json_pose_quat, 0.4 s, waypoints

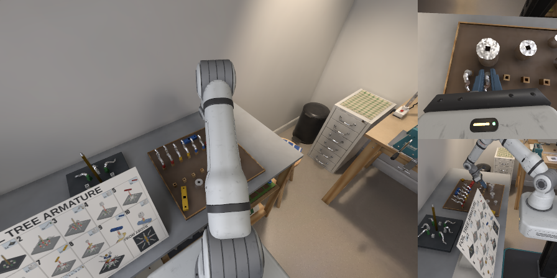R 444 -313 43, -57 -9 -82, -17 99 1, 13. Base. Camera -10 104 781, 57 -39 -72, -57 -82 0
{"arm": {"position": [0.444, -0.313, 0.043], "rotation": [0.301, 0.083, -0.950, 0.021], "gripper": 0.013}, "base": [0.000, 0.000, 0.000]}

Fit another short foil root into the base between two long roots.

{"arm": {"position": [0.444, -0.313, 0.051], "gripper": 0.011}}
